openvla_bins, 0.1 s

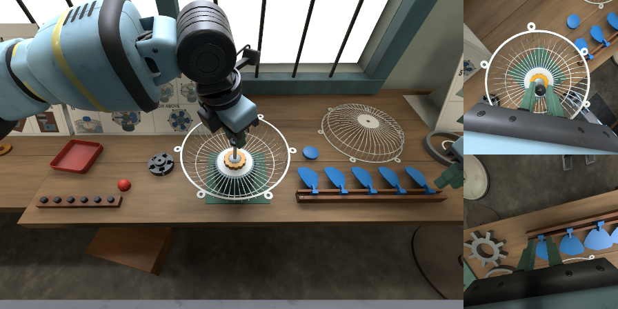R 478 61 459, 0 65 76, -100 -1 1, 22. L 8 -34 432, 19 48 86, 63 61 -48, 21. Base. Head 0 52. Camera 1261, 0 -62 -79

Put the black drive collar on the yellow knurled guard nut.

128 128 128 128 128 128 51 128 133 135 128 128 128 1 128 128 128 128 128
